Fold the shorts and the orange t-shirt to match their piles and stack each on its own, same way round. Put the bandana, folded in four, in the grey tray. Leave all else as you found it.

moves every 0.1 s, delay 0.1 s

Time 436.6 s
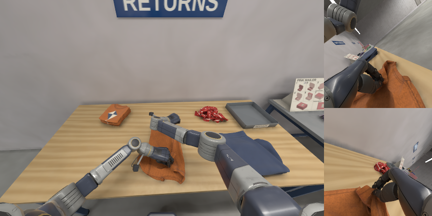C540 R527653389530592527568460561000t514538624i524548625m506550625r490543556l478542551e552597309 L513662318542591494410542513000t514459624i523453624m506449625r490457556l478458551e419625270 E500540

R505512498502500498500
R507512498502500498500
R506512497502500498500
R506512498
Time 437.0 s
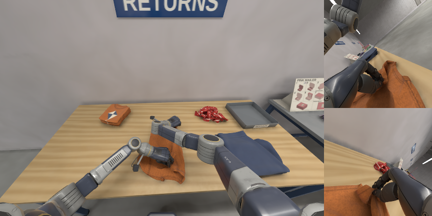C540 R530658389533590529567456560000t514538624i524548625m506550625r490543556l478542551e551600307 L513662318542591494410542513000t514459624i523453624m506449625r490457556l478458551e419625270 E500540

R505509498501500499500
R505506498501500499500
hold
hold
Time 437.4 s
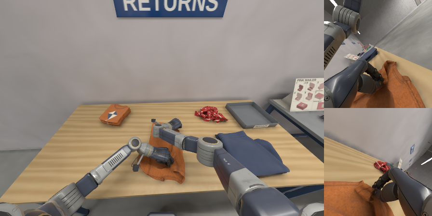C540 R532663388535589531566453559000t514538624i524548625m506550625r490543556l478542551e551602306 L513662318542591494410542513000t514459624i523453624m506449625r490457556l478458551e419625270 E500540

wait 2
Ri493481490 Lt507462478
Rt505530485i496489494m499489492r500499502l500499501 Lt505473486i497508495m499511492r500501502l500501501
Rt502507496i499505499m500505498r500498505l501499503 Lt502495497i500492500m500495498r500502506l501502505
Rt501490500i499515500m502516500r500496507l501498507 Lt501513500i501484502m501485500l501503506
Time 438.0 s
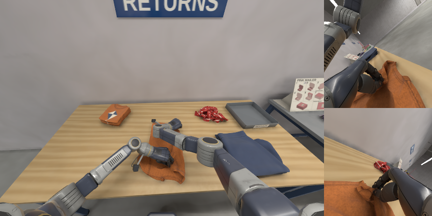C540 R532663388535588531566453559000t514539624i525549625m505550625r490543556l478542551e551602306 L513663318542591494410542513000t514459624i523452624m506449625r490458556l478458551e419625270 E500540

Rt501485501i498517500m503518501r500498507l501498506 Lt501517501i501483501m500485501l501502506
Rt501484502i498515500m502513501 Lt500517502i500486500m500488501r500500502
Rt500493500i499506500m500505500r500500502l500500502 Lt500506501i499494500m500496501r500500502l500500503
Rt500499500i500501500m500500501r500500502 Lr500500502
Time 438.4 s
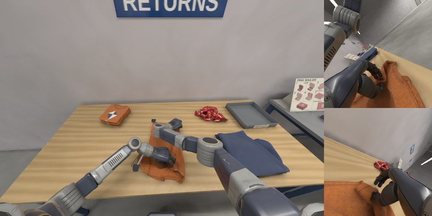C540 R532663388535588531566453559025t515527624i524567625m506567625r490540564l479539558e551602306 L513662318542591494410542513025t515473624i524434625m506433625r490459562l479461558e419625270 E500540

Rm500499500l500500501 Li500501500m500501500r500500502
Rm500499500 Lr500500502
hold
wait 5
R498491497499499501500t500496500i500503500m500503500e506494504 L497491499500500502500t500502500i500498500m500498500
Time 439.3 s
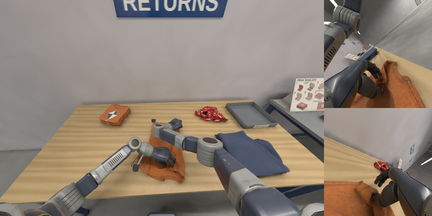C540 R532663388535588531566453559026t515527624i524568625m506567625r490540566l479539559e551602306 L513662318542591494410542513027t515474625i524433625m506432625r490459566l479461560e419625270 E500540

R495481495498498503500t500493500i500506500m500507500 L493481498500500504500t500506500i500493500m500494500
R495472492496497505500m500506500 L489473498501500506500t500506500m500494500e485486509
R495469490494495506500 L486470498501500506500i500496500e483483510
R500471489494491505500 L483472499501497506500
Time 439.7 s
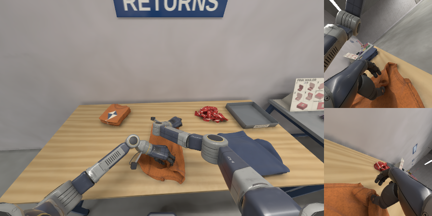C540 R530656386530591529566458563037t515521624i524573625m506573625r490540566l479539559e557599308 L510656318537593494408537513037t515479625i524427625m506427625r490459566l479461560e415622272 E500540

R505477488494487504500 L482478500500494506500
R511481488494486503500 L481481500500492506500
R515483488494485503500 L480482501500492506500
R518484488494485503500 L480484502500492505500
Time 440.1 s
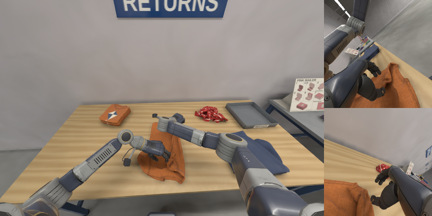C540 R531646382520595524556469577039t515520624i524574625m506574625r490540566l479539559e573598307 L502646318529596498404529506039t515480625i524426625m506426625r490459566l479461560e408617271 E500540

R521485487495485503500e542494485 L480486503500492505500
R521487487495484503500 L480487503499493505500
R521488487494484503500 L479488503500493506500
R520490487494485503500 L480490503500492506500e487489498
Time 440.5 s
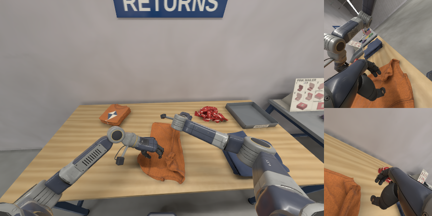C540 R539640376510597520537477590039t515520624i524574625m506574625r490540566l479539559e592596300 L492639320522598500403522494039t515480625i524426625m506426625r490459566l479461560e403613269 E500540

R519491488494485503500 L481491504500492505500
R516492488495484502500 L482493504500492504500
R514493488497484501500e524490481 L482493504499491504500
R513494488497484500500 L482494504499491504500
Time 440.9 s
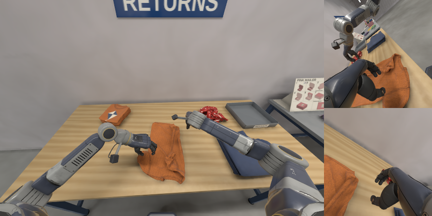C540 R547636371503599513515486598039t515520624i524574625m506574625r490540566l479539559e605593291 L483635322514599502403514482039t515480625i524426625m506426625r490459566l479461560e398609267 E500540

R513494488497484500500 L483494505499491503500
R513494489497484500500 L484495505499491503500
R512494489497484500500 L483495506499491503500
R511495489497484499500 L484495507499491503500
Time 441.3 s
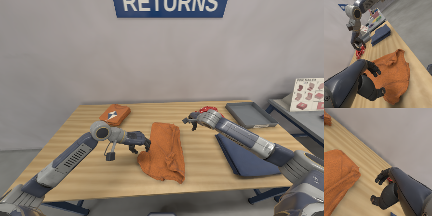C540 R552633366500600509491491599039t515520624i524574625m506574625r490540566l479539559e614589283 L476633325509600502405509469039t515480625i524426625m506426625r490459566l479461560e395607265 E500540

R511496488496483499500 L484496507499491503500
R511496488496483499500e512484489 L484496507499491503500
R510497489497484500500 L485496507499491503500e494492500
R510497489497484500500 L486497507499491503500e494492500
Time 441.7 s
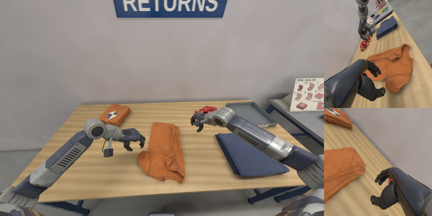C540 R557632361500600504467496594039t515520624i524574625m506574625r490540566l479539559e620583277 L468631328504600501410504456039t515480625i524426625m506426625r490459566l479461560e393605264 E500540

R509497490497484500500 L486498508499492502500
R507498492498487500500 L488499507499493502500
R505499493499491499500 L492499504500495502500
R502500496499495499500 L496499501
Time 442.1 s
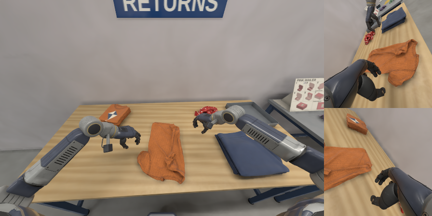C540 R561631358499600500446499584039t515520624i524574625m506574625r490540566l479539559e622581273 L462631332501600500416500445039t515480625i524426625m506426625r490459566l479461560e391603263 E500540

L499499500500499500500
hold
R500499499 L500500499
hold
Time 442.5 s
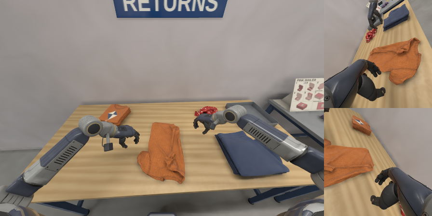C540 R562631357500600499443501582039t515520624i524574625m506574625r490540566l479539559e623581273 L461631332500600500418500443039t515480625i524426625m506426625r490459566l479461560e391603263 E500540

hold
hold
R499499499
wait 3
R497502494500497500500 L498500501500499500500t500508500i500493500m500493500
R493505488500493500500 L496500504500498500500t500516500i500484500m500484500
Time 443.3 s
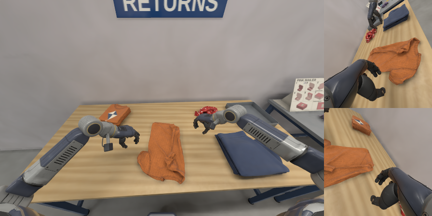C540 R562631357500600499443501582039t515520624i524574625m506574625r490540566l479539559e623581273 L461631332500600500418500443039t515480625i524426625m506426625r490459566l479461560e391603263 E500540

R489509481500488500500 L494501508500497500500t500518500i500482500m500482500
R487512478500485500500e501508493 L493501510500496500500
R486514477500485501500e500508494 L492501511501495500500
R486515478500485501500 L492502512501495500500i500499500
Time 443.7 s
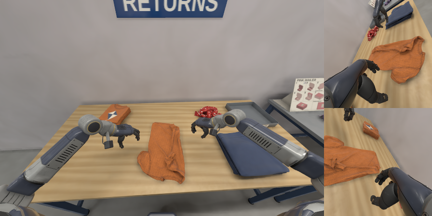C540 R557635350500600500430501572039t515520624i524574625m506574625r490540566l479539559e623584270 L459631336500600499420500439076t515498625i524408626m506408626r490459566l479461560e391602264 E500540

R487515478500484500500 L493502513500496500500
R487516479500484500500 L494502513500496500500
R487516481500484500500 L494502513500495500500
R487516482500484500500 L494502512501495500500
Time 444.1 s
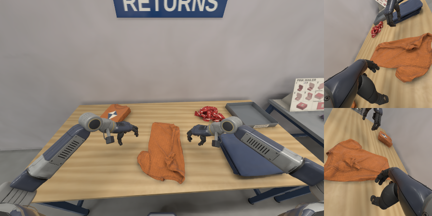C540 R551641341500600500415500553039t515520624i524574625m506574625r490540566l479539559e622588268 L456632342500600500425500434079t515500625i524406626m506406625r490459566l479461560e392602266 E500540

R487517482500484500500 L495502513501495500500
R487518483500485500500e495508504 L495503513500495500500
R488519485500485500500e494507506 L495503514500495500500
R488520486500484500500e493509507 L496503514501495500500
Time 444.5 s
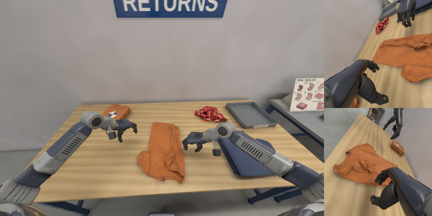C540 R546649333500600500405500532039t515520624i524574625m506574625r490540566l479539559e620593268 L454633348500600500430500429079t515500625i524406626m506406625r490459566l479461560e393602268 E500540

R488520486500484500500e491510508 L496503515501495501500e501496509
R488520487500485500500e491510508 L496503514500495500500
R491517490500488500500e492507508 L498503511500495500500
R494512492499491500500 L498502508
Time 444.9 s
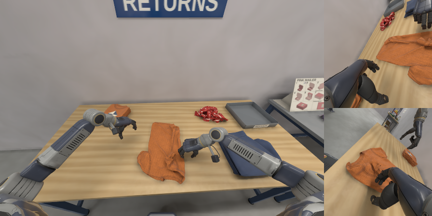C540 R541658328500600500400500509039t515520624i524574625m506574625r490540566l479539559e617597271 L452635354500600500436500424079t515500625i524406626m506406625r490459566l479461560e394601272 E500540

R497506496 L499501504500498500500
hold
R500499499501500500500 L500499498501500500500
hold
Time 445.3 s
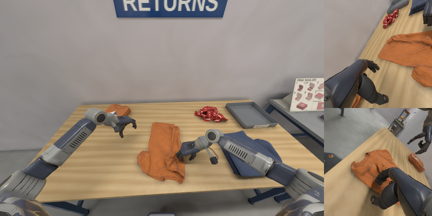C540 R539662326500600499400500500039t515520624i524574625m506574625r490540566l479539559e615598273 L451636357500600499438500421079t515500625i524406626m506406625r490459566l479461560e394601273 E500540

hold
R496500499 L501500502500499500500
R491501500 L501501506500498500500
R485501500 L500502509500497500500
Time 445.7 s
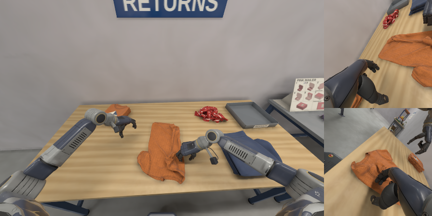C540 R538662326500600500400500500039t515520624i524574625m506574625r490540566l479539559e615598273 L451636357500600500439500421079t515500625i524406626m506406625r490459566l479461560e394601273 E500540

R481501499 L500502511500495500500
R478501499 L500502511500495500500
R478500499 L500502511500495500500
R479500499e490500514 L500502511501495500500
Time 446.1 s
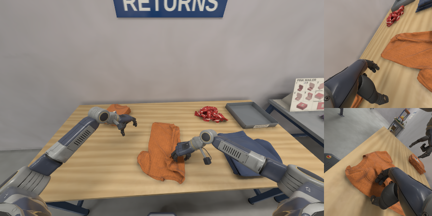C540 R530662326500600500400500500039t515520624i524574625m506574625r490540566l479539559e612600277 L452637362500600500444500417079t515500625i524406626m506406625r490459566l479461560e396601276 E500540

R479501498e490500514 L500502510501495500500
R479501499e489501514 L501502509500495500500
R479501499500499500500 L500502509500495500500
R478500499 L500502509500495500500
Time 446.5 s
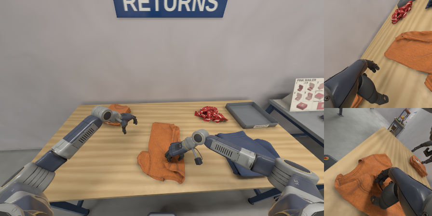C540 R521663326500600500400500500039t515520624i524574625m506574625r490540566l479539559e608600283 L452638367500600500450500413079t515500625i524406626m506406625r490459566l479461560e398601279 E500540

R478501499500499501500 L500503509500495500500
R479501499 L500502509501495500500
R479500499500499500500 L500502508501495501500
R480499499500498500500e486498515 L500502507500495500500
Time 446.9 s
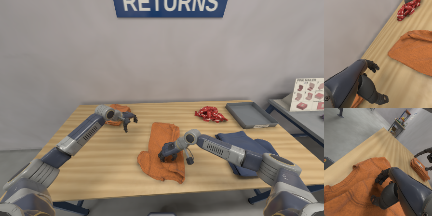C540 R512664326500600499400500499039t515520624i524574625m506574625r490540566l479539559e602601288 L452640371500600500457500410079t515500625i524406626m506406625r490459566l479461560e400601282 E500540

R480499499 L501502506500496500500
R481497499501498500500 L500503505500495500500
R482493499501497500500 L501503504500495500500
R483488499500497500500 L501503503501495500500e502498504
